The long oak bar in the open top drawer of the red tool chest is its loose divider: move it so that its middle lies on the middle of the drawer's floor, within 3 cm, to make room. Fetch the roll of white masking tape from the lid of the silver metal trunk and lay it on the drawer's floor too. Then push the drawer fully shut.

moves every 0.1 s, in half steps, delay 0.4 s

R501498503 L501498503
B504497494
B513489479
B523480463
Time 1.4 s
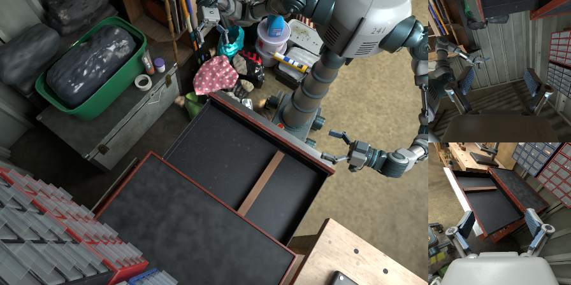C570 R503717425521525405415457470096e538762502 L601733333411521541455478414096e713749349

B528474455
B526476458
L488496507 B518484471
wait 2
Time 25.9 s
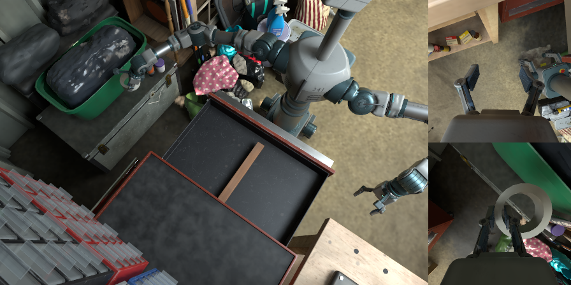C570 R390836449457590493488501599019e484780491 L656788289469592477442500582080e731735356

R502464500e502468492 L502466500e500474492
R501468502e502468492 L502470500e502474492
R503474505e502472492 L501478502502500500500e500474492
Re499484494 L501488502e498484493
L502496500
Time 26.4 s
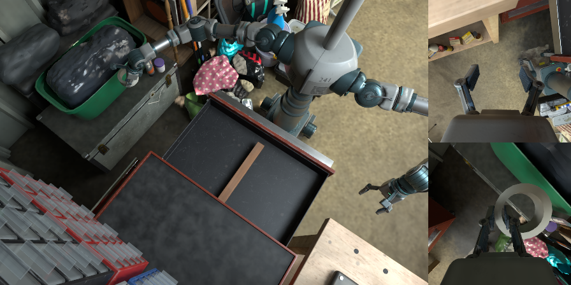C570 R391826448458591494488501599019e485770489 L655777289469593478442501582080e732727354

hold
hold
hold
hold
R515484489500498500500
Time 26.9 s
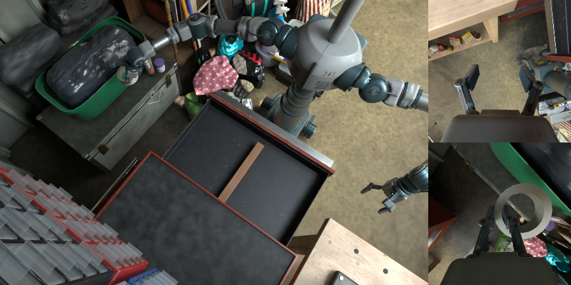C570 R391823449458591494488500599019e485764488 L655774289469593479442500582080e732721353

R529470474
R543454459500494500500
R556442448500492498500
R562436439500492498500
R565434435499490498500
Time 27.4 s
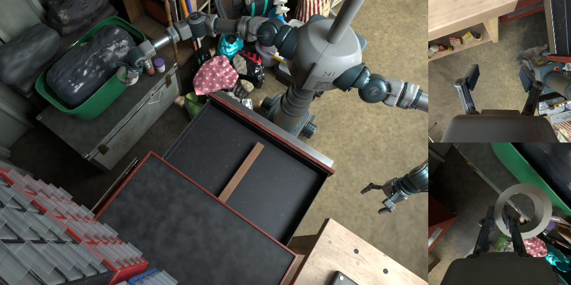C570 R393820447458590494487500599019e485763489 L655773289469593479442500582080e732721353

R565434435499490498500
R564434437500492498500
R565434435500492498500
R565434435498490500500
R565434435498490500500
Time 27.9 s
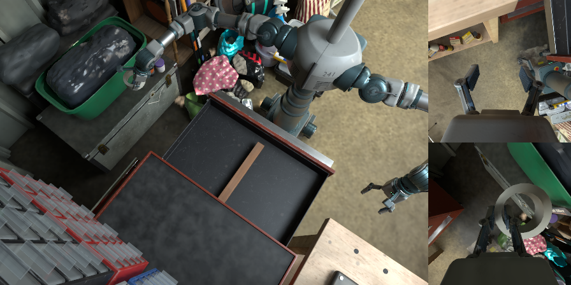C570 R408805432458590491480500598019e486756495 L655773289469593479442500582080e732721353

R565434435500490498500
R567438434500490498500
R570442430498492500500
R572448431498492500500
R574452431500490498500
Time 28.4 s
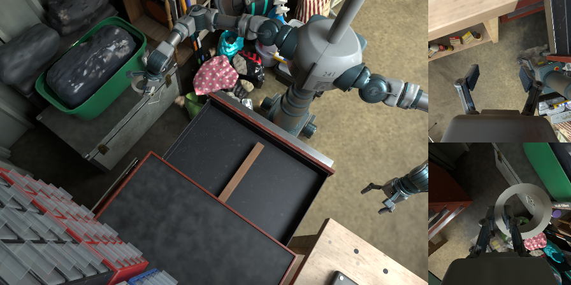C570 R425788414459590488472500596019e484756492 L655773289469593479442500582080e732721353

R578458430500490498500e488504431
R580464431500490500500e487484441
R580472431498490500500e488472446
R582478433499490498500e489466442
R584484434499490498500e492466440
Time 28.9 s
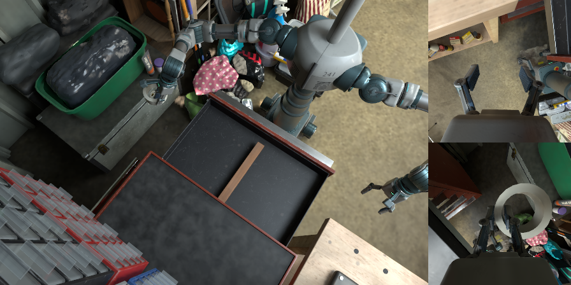C570 R445774396461591484463500593019e481761477 L656774289469593479442500582080e732721353

R584490432499490498500e494464439
R586494432499490498500e499464436
R586498434500490498500e502460433
R585500436500490498500e507464428
R585502436499492498500e512468425
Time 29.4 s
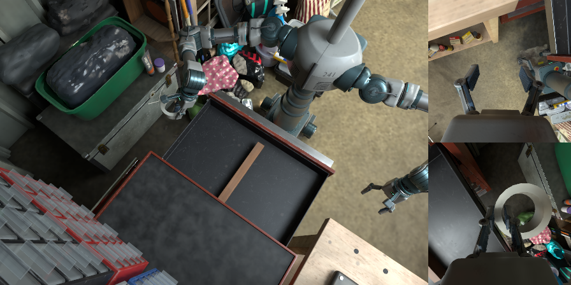C570 R468768376462590481455500589019e478754461 L656774288469593479442500582080e732721354

R583504436498492500500e517478422 L500496502
R580510439498492500500e521482423
R575524444499492498500e523486429
R567540452500494498500e523504438
R554556466500496500500
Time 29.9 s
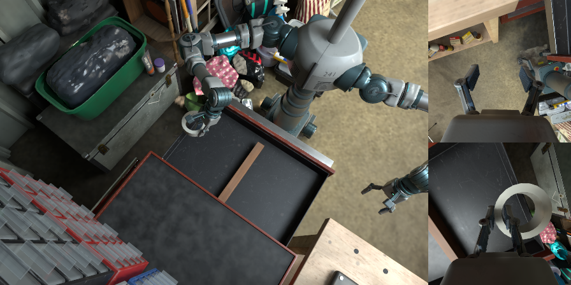C570 R492768357464591478448500585019e479743442 L656774288469593479442500582080e732721354

R539568476
R526568488
R518560494
R509544498
R501530502
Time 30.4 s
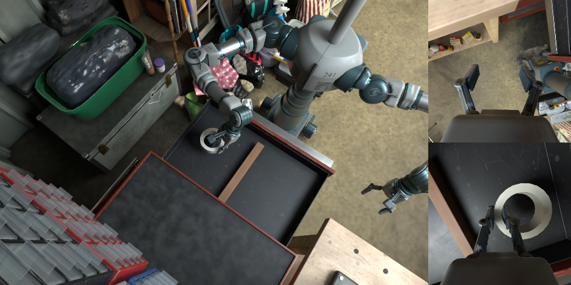C570 R510779343465591477443499582019e485743424 L656774288469593479442500582080e732721354

R501524504
hold
hold
hold
R501510502502498499525
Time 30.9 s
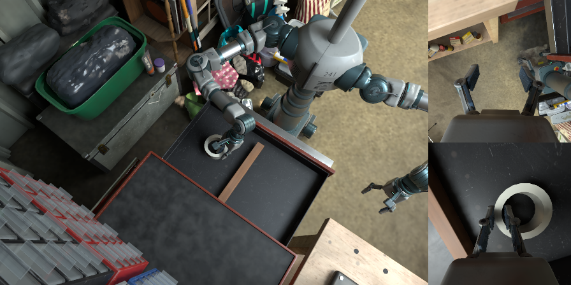C570 R513790341465590475443501583019e487750421 L656773289469593478442500582080e732721353

R502496500
R500488498
R501482502
R501472506
R502452507
R507426506
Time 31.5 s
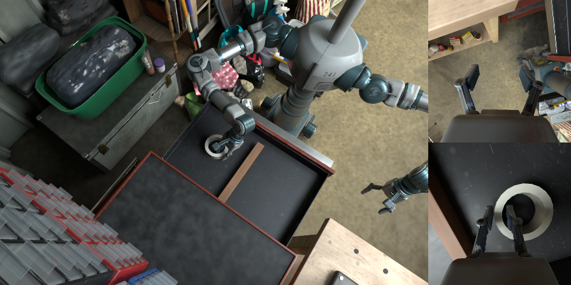C570 R513791341466591476443500582034e487750421 L656774288469593479442500582080e732722353

R517408508500498500500e505436487
R541412518500492500500e507422489
R565428528502484499500e511422490
R587456533505478497500e514448483
R600482536505476495500e519472474
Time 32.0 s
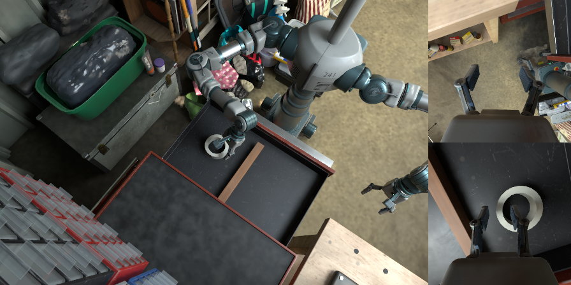C570 R514780341466591475443500582044e487745420 L656774288469593479442500582080e732721354

R604494539503474495500e523466473
R604498539505472495500e524466471
R606498540505472495500
R606498540505472495500
R606498540503472495500
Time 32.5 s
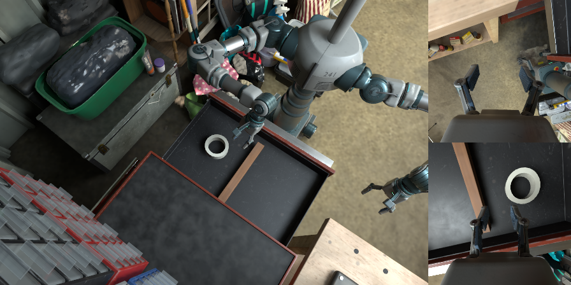C570 R534765348471591472430499572044e490729417 L656774288469593479442500582080e732721354

R606498540503472495500
R608498540505470495500
R606500540505472495500
R596516537503474495500
R581536532503478497500
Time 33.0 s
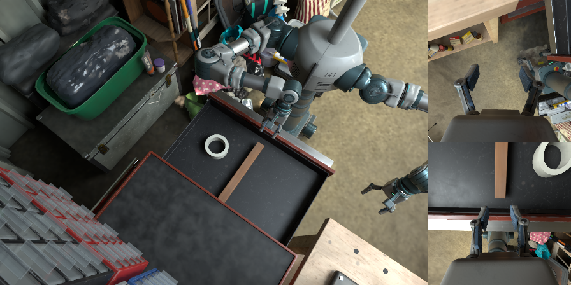C570 R562765359481593469414499551044e498723406 L656774288469593479442500582080e732721353

R552556523503486497500
R527568515501492496500
R510562509
R502546507e506522493
R499522506500500500500
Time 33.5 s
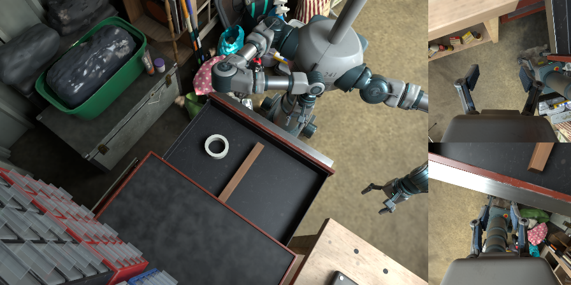C570 R589769368490595469404499529044e513722392 L656774288469593479442500582080e732721353

R499504504
hold
hold
hold
hold
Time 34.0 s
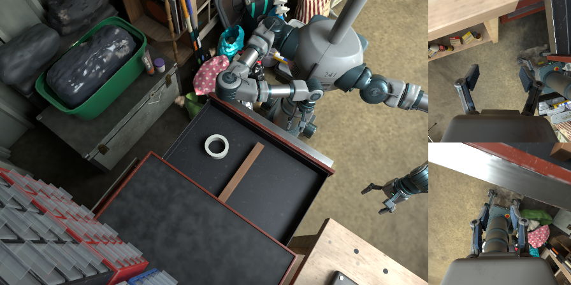C570 R592784370492595469403500525044e516730389 L656774288469593479442500582080e732721353

R497498503
hold
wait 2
R490496489500502500460
R479498474498502500460
R470500462498502500460
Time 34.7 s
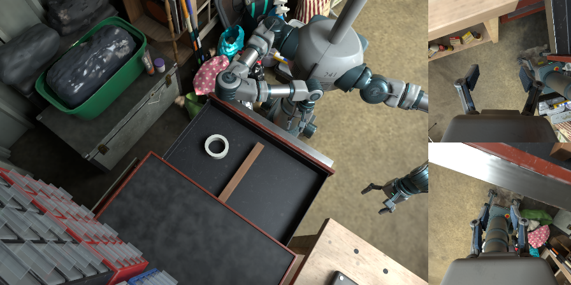C570 R592784370492595469403500525044e515730389 L656774288469593479442500582080e732721353

R464500454498502501465
R453498437496504501500
R445498421496504501500
R439500411495506503500
R437500413495506503500
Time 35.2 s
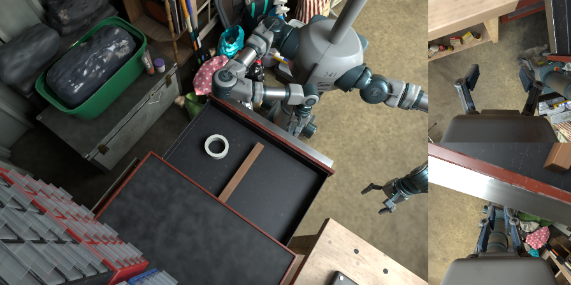C570 R587784363492595470404500527008e512731391 L656774288469593479442500582080e732721353

R438500415493504502500
R436500415493504502500
R436500417496506501500
R436500417496506501500e508504492
R438500417495506503500e513498489
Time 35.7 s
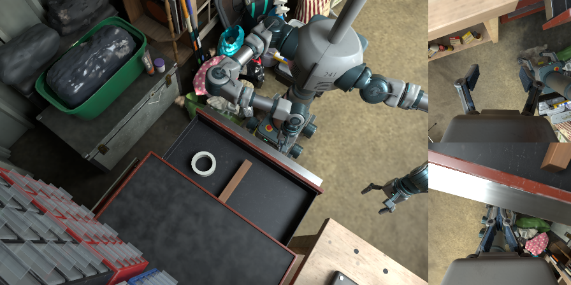C570 R572784342489594467405500531000e506733396 L656774288469593479442500582080e732721353

R438498417493506502500
R438498417493506502500
R438498417495506503500
R437498419495504503500
R440498424495504503500
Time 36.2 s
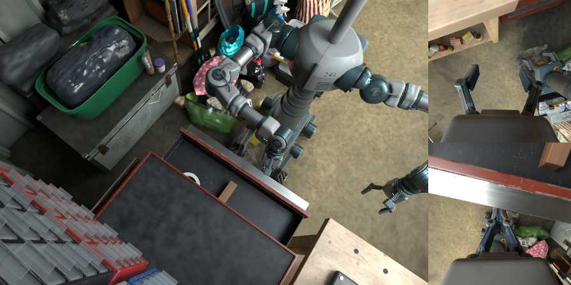C570 R556785318486593466407500536000e506734396 L656773288469593478442500582080e732721353

R449496436496504501500
R463496450496504501500
R473496465
R483496477496502501500
R492496490
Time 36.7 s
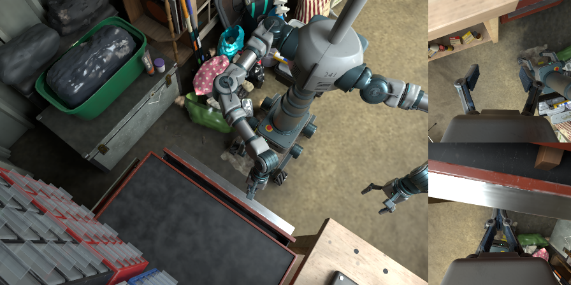C570 R540785296483592464408499540000e513737390 L656774288469593479442500582080e732721353

hold
hold
hold
hold
R501496506
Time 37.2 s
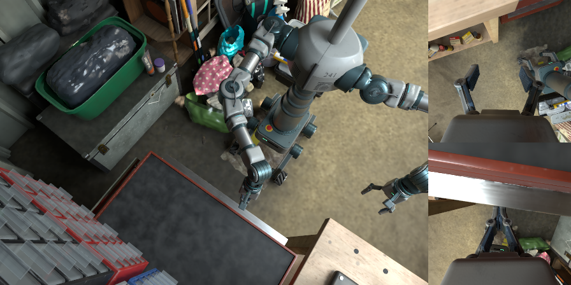C570 R534785288483591462409500542000e519738386 L656774288469593479442500582080e732721354

hold
hold
hold
R510496517500500498540
R521496534502500499540
R529490552502500499540
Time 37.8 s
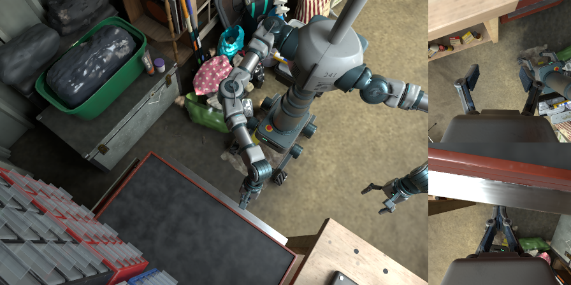C570 R534785288482591462409500542000e518738387 L656774288469593479442500582080e732721354

R534480566504500499540
R531466575505500497540
R526456578505500495540
R521454575505500497540
R515456567507500498540
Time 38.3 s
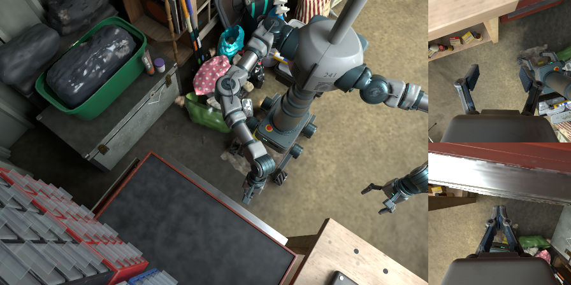C570 R539784295483591463409500542000e514737389 L656774288469593479442500582080e732721354

R512464552505500497540
R508474535
R504486517
R501494506502500499500
hold
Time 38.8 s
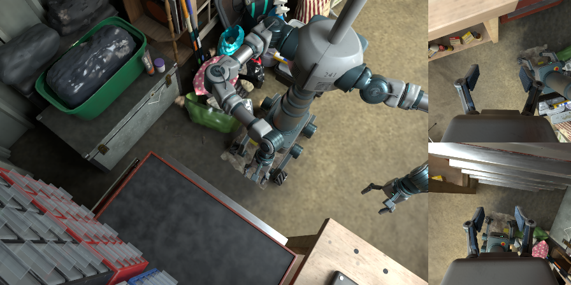C570 R545774314484593466409500542069e505730398 L656774288469593479442500582080e732721354

hold
hold
hold
hold
hold
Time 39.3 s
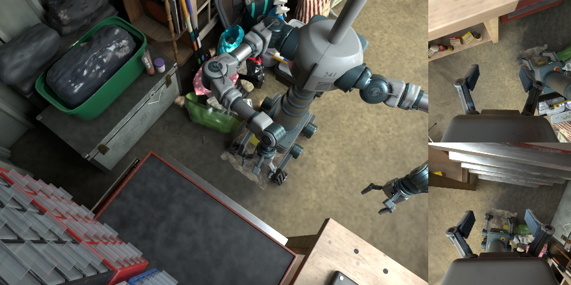C570 R546771319486593467409501542096e503729400 L656774288469593479442500582080e732721354

hold
hold
hold
hold
hold
